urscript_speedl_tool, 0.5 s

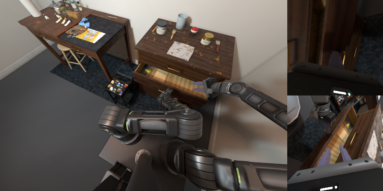R 365 580 374, -31 76 57, -36 -64 67, 35. L 248 782 450, 45 62 65, -34 78 -52, 0. Camera 1418, 0 89 46, 100 0 0

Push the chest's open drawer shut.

speedl(in_tool([0.000, 0.000, 0.000, 0.00, 0.00, 0.00]), a=5) # right
rq_move(173) # right
speedl(in_tool([-0.025, -0.109, 0.156, 0.57, 0.05, 0.05]), a=5) # left
rq_move(254) # left
